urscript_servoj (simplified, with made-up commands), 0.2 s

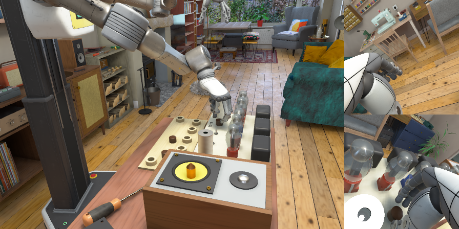R joints 59 39 -90 87 37 -85 131, 683 -234 88, 0 0 -100, 57 -82 0, 33, tips 14 24 134, 26 73 135, 7 74 135, -11 45 62. L joints 57 46 -45 116 44 -95 65, 678 167 396, 0 0 -100, -100 0 0, 104, tips 9 10 133, 25 -112 135, 7 -113 135, -11 -113 131. Torso joints 859. Camera 607 -1113 488, -11 91 -40, 99 9 -5
right: servoj([1.0349, 0.6745, -1.5712, 1.5272, 0.6495, -1.4791, 2.2881])
right: rq_move(174)
right: set_thumb([0.014, 0.024, 0.134])
right: set_index([0.026, 0.073, 0.135])
right: set_middle([0.007, 0.074, 0.135])
right: set_ring([-0.011, 0.045, 0.062])
left: servoj([1.0027, 0.8087, -0.7811, 2.0176, 0.7606, -1.6572, 1.1296])
left: rq_move(0)
left: set_thumb([0.009, 0.010, 0.133])
left: set_index([0.025, -0.112, 0.135])
left: set_middle([0.007, -0.113, 0.135])
left: set_ring([-0.011, -0.113, 0.131])
set_torso([0.859])

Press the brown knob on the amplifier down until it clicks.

right: servoj([1.0425, 0.6867, -1.5607, 1.5508, 0.6586, -1.4974, 2.2831])
right: rq_move(222)
right: set_thumb([0.016, 0.035, 0.134])
right: set_index([0.026, 0.063, 0.135])
right: set_middle([0.007, 0.063, 0.135])
right: set_ring([-0.011, 0.043, 0.071])
left: servoj([1.0027, 0.8086, -0.7813, 2.0168, 0.7605, -1.6567, 1.1292])
